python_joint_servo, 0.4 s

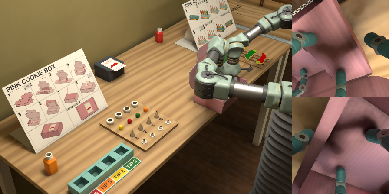R joints 102 6 -121 83 -95 75 131, 520 -10 18, 0 -2 -100, -13 99 -2, 81, tips 0 -49 147, 42 25 146, -42 24 147. L joints 89 36 -86 103 -128 115 127, 494 164 87, 0 0 -100, -14 99 0, 78, tips 0 47 146, 40 -22 146, -42 -23 146. Torso joints 307. Base. Camera -358 1406 1123, 59 -56 -59, -68 -73 1
right.servo_j([1.787, 0.112, -2.112, 1.457, -1.649, 1.312, 2.288])
right.gripper.move(0.081)
right.move_thumb(0.000, -0.049, 0.147)
right.move_index(0.042, 0.025, 0.146)
right.move_middle(-0.042, 0.024, 0.147)
left.servo_j([1.551, 0.627, -1.497, 1.793, -2.238, 2.004, 2.214])
left.gripper.move(0.078)
left.move_thumb(0.000, 0.047, 0.146)
left.move_index(0.040, -0.022, 0.146)
left.move_middle(-0.042, -0.023, 0.146)
torso.move(0.307)
base.move(0.000, 0.000, 0.000)

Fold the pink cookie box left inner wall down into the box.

right.servo_j([1.774, 0.102, -2.124, 1.447, -1.661, 1.313, 2.290])
right.move_thumb(0.000, -0.048, 0.147)
right.move_index(0.041, 0.022, 0.147)
right.move_middle(-0.044, 0.025, 0.148)
left.servo_j([1.527, 0.550, -1.584, 1.737, -2.318, 2.023, 2.225])
left.gripper.move(0.019)
left.move_thumb(0.000, 0.022, 0.140)
left.move_index(0.012, -0.007, 0.136)
left.move_middle(-0.012, -0.007, 0.137)
torso.move(0.308)
